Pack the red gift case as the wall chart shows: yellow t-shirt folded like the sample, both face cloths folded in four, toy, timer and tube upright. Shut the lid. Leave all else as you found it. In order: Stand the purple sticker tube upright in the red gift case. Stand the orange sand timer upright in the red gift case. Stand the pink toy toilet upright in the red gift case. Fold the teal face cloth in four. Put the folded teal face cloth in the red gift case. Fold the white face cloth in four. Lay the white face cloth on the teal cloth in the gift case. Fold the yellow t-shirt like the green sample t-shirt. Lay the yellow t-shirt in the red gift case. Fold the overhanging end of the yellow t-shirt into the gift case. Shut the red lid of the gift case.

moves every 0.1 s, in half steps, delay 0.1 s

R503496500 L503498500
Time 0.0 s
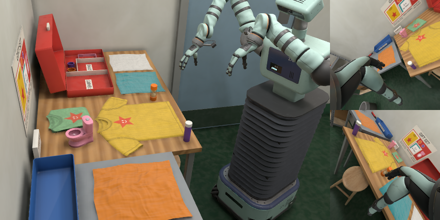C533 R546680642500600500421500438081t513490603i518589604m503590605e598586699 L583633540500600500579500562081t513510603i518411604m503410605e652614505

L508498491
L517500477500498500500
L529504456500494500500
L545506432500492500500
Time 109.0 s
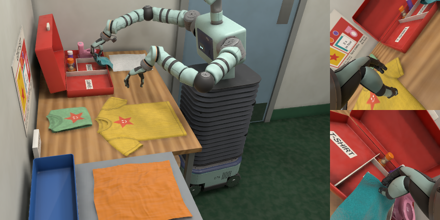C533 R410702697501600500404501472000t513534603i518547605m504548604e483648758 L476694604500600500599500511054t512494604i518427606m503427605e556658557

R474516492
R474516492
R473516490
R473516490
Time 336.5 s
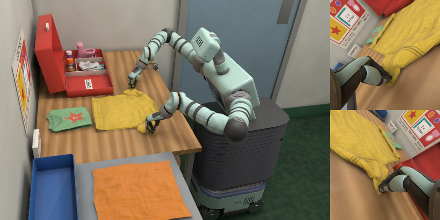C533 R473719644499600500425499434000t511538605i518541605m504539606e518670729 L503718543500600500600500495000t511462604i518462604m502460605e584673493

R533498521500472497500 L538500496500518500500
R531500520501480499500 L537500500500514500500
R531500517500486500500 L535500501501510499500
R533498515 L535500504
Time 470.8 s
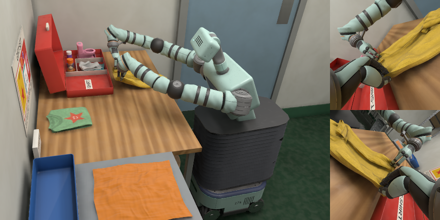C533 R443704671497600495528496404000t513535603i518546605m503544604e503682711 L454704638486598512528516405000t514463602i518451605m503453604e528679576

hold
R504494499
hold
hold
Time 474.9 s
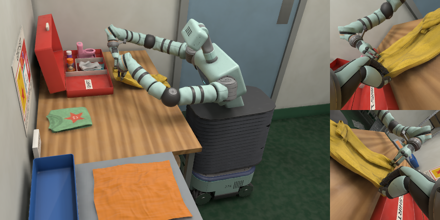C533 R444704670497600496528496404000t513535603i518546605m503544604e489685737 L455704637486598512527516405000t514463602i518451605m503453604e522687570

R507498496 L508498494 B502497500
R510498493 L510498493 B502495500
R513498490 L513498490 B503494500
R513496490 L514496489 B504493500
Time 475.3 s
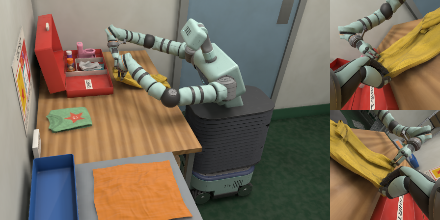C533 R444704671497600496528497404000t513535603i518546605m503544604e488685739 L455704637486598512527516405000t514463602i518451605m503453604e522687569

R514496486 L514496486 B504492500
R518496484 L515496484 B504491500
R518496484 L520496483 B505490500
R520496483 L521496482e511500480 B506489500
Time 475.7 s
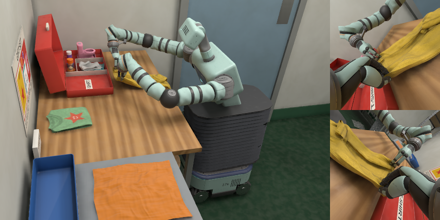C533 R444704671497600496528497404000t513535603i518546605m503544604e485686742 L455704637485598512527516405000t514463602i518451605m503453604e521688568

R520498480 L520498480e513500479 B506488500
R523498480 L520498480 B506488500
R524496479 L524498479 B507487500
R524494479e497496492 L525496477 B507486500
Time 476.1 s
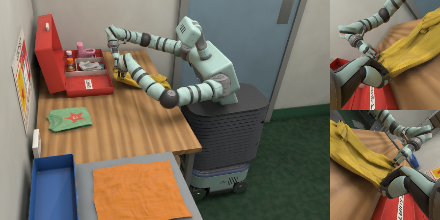C533 R444704670497600496528497404000t513535603i518546605m503544604e480686746 L455704637485598512527516405000t514463602i518451605m503453604e520688566

R523498477 L523496477 B507486500
R525496477 L525496477 B507486500
R525496477 L527498476 B507485500
R524498476 L524498476 B508485500
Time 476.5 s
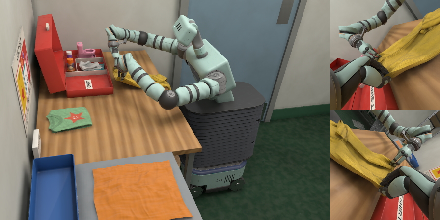C533 R444704671497600496528497404000t513535603i518546605m503544604e475685750 L455704637485598512528516405000t514463602i518451605m503453604e519688566

R524498476 L523496477 B508486500
R524498476 L524496476 B507486500
R527496476 L527496476 B507486500
R525494480 L525496477 B507486500
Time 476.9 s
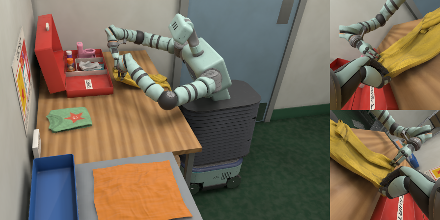C533 R444704670497600496528497404000t513535603i518546605m503544604e469685754 L455704637485598512528516405000t514463602i518451605m503453604e519689566

R523496480 L521498479 B507486500
R521498479 L521498482 B507487500
R521498479 L521496482 B506488500
R521496482 L520496480 B506489500
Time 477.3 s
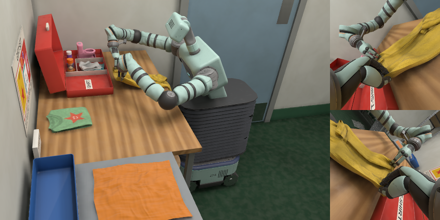C533 R444704670497600496528497404000t513535603i518546605m503544604e465685756 L455704637486598512527516405000t514463602i518451605m503453604e519689566

R521494484 L520496483 B505489500
R517496486 L518498484 B505490500
R515498487 L515498487 B504491500
R513498487 L513496487 B504492500
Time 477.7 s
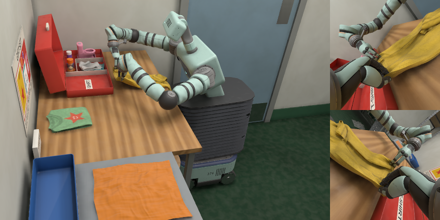C533 R444704671497600496528497404000t513535603i518546605m503544604e460685758 L455704637486598512528516405000t514463602i518451605m503453604e519689567

R511496489 L513496490 B504493500
R511496491 L511496491 B503495500
R508498494 L507498493 B502496500
R507496496 L507496496 B501497500
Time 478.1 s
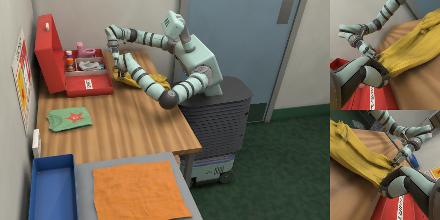C533 R444704671497600496528496404000t513535603i518546605m503544604e458685759 L455704637486598512527516405000t514463602i518451605m503453604e519689567

R504496499 L506496497
hold
hold
hold
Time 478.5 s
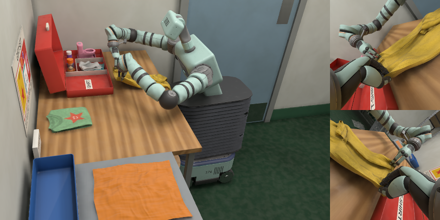C533 R444704671497600496528496404000t513535603i518546605m503544604e458685759 L455704637486598512527516405000t514463602i518451605m503453604e520689567

hold
hold
R500494500 L500494500
R497492500 L496494499
R492490500499502501500 L489492500500498500500
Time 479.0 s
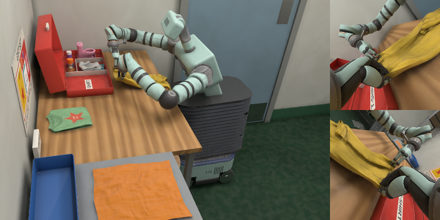C533 R443703670497600496528496404000t513535603i518546605m503544604e458685759 L455704637486598512527516405000t514463602i518451605m503453604e519689567

R486490500500504503500 L483488500499496501500
R483488500500504503500 L482486499499494501500
R482488499497504503500 L480488497
R480488497497504503500 L477490497499496501500
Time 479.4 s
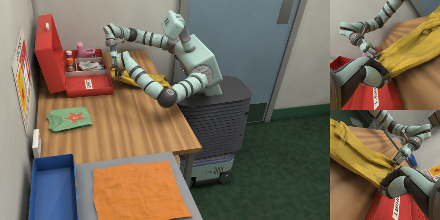C533 R440701670496600495525496403000t513535603i518546605m503544604e458684758 L451702636485598511530515406000t514463602i518451605m503453604e518688569

R477490497500504503500 L476492496499496501500
R477492497500504503500 L476492496500496500500
R476492496 L475492497500496500500
R476494496499504504500 L473494496499494501500
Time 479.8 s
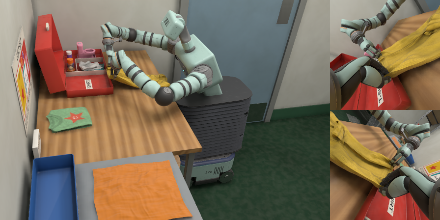C533 R433700669494600495523496403000t513535603i518546605m503544604e457683755 L444700635485598511533515407000t514463602i518451605m503453604e513687572

R476496496499506504500 L472496494499494501500
R472496494499506504500 L472496494497494503500
R469498495497508506500 L470498493497492503500
R467500493497510506500 L467500493499492501500
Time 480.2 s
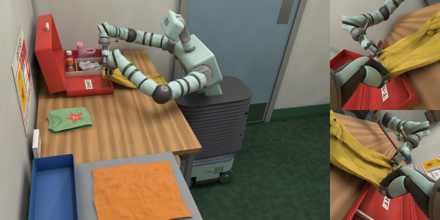C533 R427700668490599494518495402000t513535603i518546605m503544604e456683753 L437701634484598508538514408000t514463602i518451605m503453604e510686575

R466500495497508503500 L465500493500492503500
R465498493497508503500 L465498493499492504500
R466500492497508506500 L466498492497492503500
R466500492497510506500 L467500493499492501500
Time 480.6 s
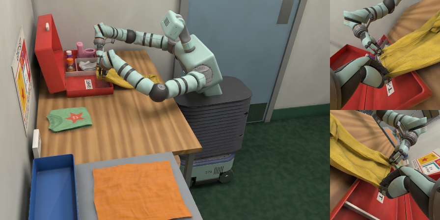C533 R418701666488599492512494401000t513535603i518546605m503544604e456684749 L429701632482598507543514411000t514463602i518451605m503453604e507686579

R466500492497510506500 L466502492499492501500
R469500492497508506500 L467500493499492504500
R470502493499508504500 L470500493499492504500t501490496
R472502492499510504500 L472502492499492504500
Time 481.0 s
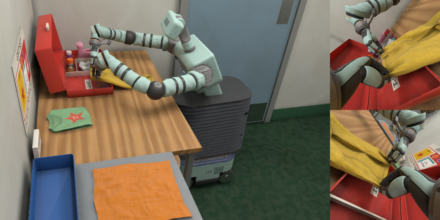C533 R410702664484598492505493400000t513535603i518546605m503544604e455684745 L421702630480598505548514413000t514463602i518451605m503453604e503686583

R472504492499512504500 L470504490499490504500
R472506492497510503500 L472506492499490504500
R472508492496510504500 L472508492499492504500
R474508492497510506500 L473508493499492504500
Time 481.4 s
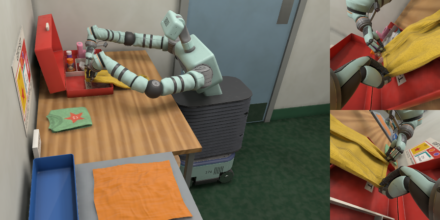C533 R403704662481598491497491400000t513535603i518546605m503544604e455685741 L414704628478597503553515416000t514463602i518451605m503453604e501687587

R476508493499510504500 L474508492497490503500
R476508493499510504500 L479508493499490504500
R479510493497510503500 L480508494499492504500
R483510494497510503500 L483510494500492503500
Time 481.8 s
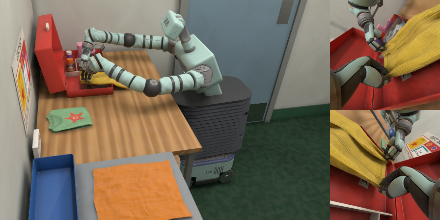C533 R397706660479597492490489401000t513535603i518546605m503544604e455686738 L408707626475597500558515420000t514463602i518451605m503453604e499687590

R484510496499508504500 L484510496500494503500
R487510496500506503500 L486510494499494501500
R487510496499506501500 L487510496499494501500
R487510496499506501500 L489510497499496501500
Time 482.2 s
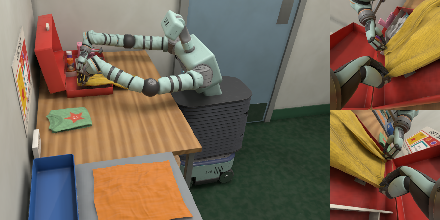C533 R393709659477597492485488402000t513535603i518546605m503544604e455687735 L404710625475597499562515423000t514463602i518451605m503453604e497688593

R490510496499506501500 L490510496499496501500
R491510497499506501500 L490510496501494501500
R491512497499506501500 L491512497
R494512497 L494512497499496501500
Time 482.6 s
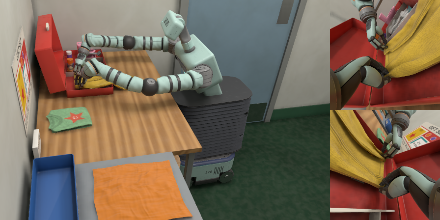C533 R390713658476597492481487403000t513535603i518546605m503544604e456688733 L400713624474597498564516425000t514463602i518451605m503453604e496689595

R496510499500504500500 L496512499499496501500
R499508499500504500500 L500508500501496501500
R503504500500504503500 L503504500
hold
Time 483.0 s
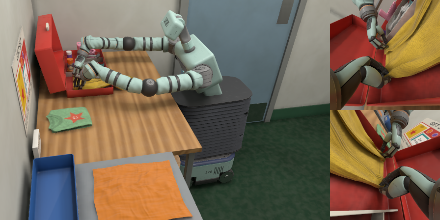C533 R389715657475597493478487403000t513535603i518546605m503544604e456690732 L399716623474596498566516426000t513463602i518451605m503453604e496690595

R503496503500500500500
L504496501
hold
hold
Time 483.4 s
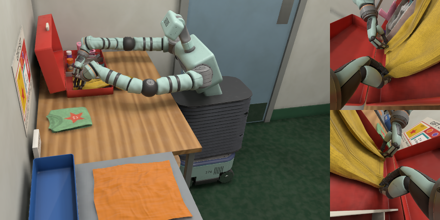C533 R389716657475597493478487403000t513535603i518546605m503544604e456690732 L399716623474596498566516426000t513463602i518451605m503453604e496690595

hold
L503496503
R506494503 L503496506
hold
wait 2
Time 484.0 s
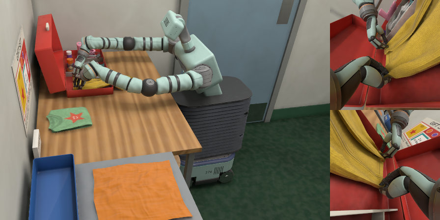C533 R389715658475597493478487403000t513535603i518546605m503544604e456689732 L399716624474596498566516426000t513463602i518451605m503453604e495690596

R504498501
R504500501 L504498501
R504500501 L504500501
R504500501 L504500501
R503500500t501507498i499494498m500499500 L503498503t500494498i500507498m500502499
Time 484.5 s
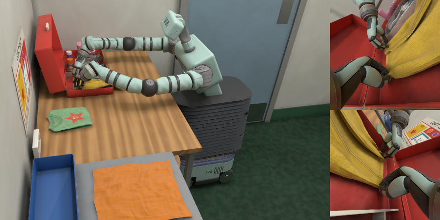C533 R389716658475597493478487403000t513535603i518546605m503544604e456690733 L399716624474596498566516426000t513463602i518451605m503453604e495691596

Rt501499500i499500499m500503500 Lt500503501i500501500m500498500
R504496499t500491501i499506500m500508501 L503496503t499510502i500497501m500495501
Rt500493502i499504501m500506501
Rt500489501i500509501m500508501 Lt499511501i500494500m500494500
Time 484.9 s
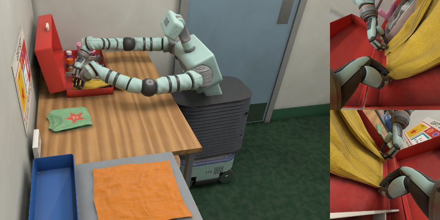C533 R389716657475597493478487403008t513530604i518550605m503550605e456690732 L399716625474596498566516426009t513470604i518450605m503449605e495691597

R504494501t500495501i500504501m500503501 L504494501t500504500i500498500m500498500
R506484500t500496500i500504500m500504500 L504486501t500504500i500497500m500497500
R507474501500502500500 L506476500500498500500i500498500
R509468503 L507466501i500498500
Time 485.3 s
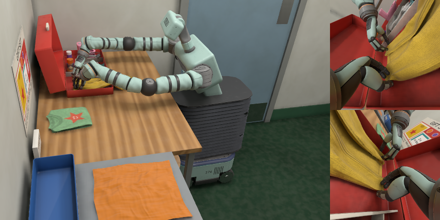C533 R389714657475597493478487403018t513524605i518555605m503555605e456689732 L399714625474597498566516427018t512476604i518446605m503445605e495689597

R509464503499502501500t500498500i500501500m500501500 L509462503500498500500i500498500m500499500
R510460504497504500500 L510462501501496499500
R514460503497506497500i500501500m500501500e500478500 L514462503503492500500t500501500m500499500e503478497
R523456506497510494500i500501500e500476511 L524458507504488499500i500499500e508478483
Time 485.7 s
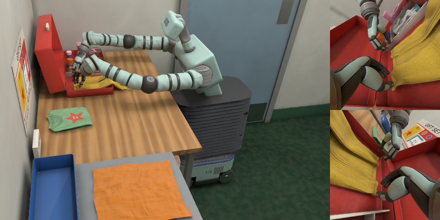C533 R391706657476597492475486404020t513523604i518556605m503556605e456684734 L400707625474597498569517429020t512477604i518444605m503444605e496685595

R534452508496512493500t500499500i500502500m500502500 L534452508506486497500t500502500i500499500m500498500
R544454510496512493500 L541452513507486496500i500499500
R551456511496514493500t500498500 L547456515507484496500i500499500
R554466511496514493500 L551468517507484496500i500499500
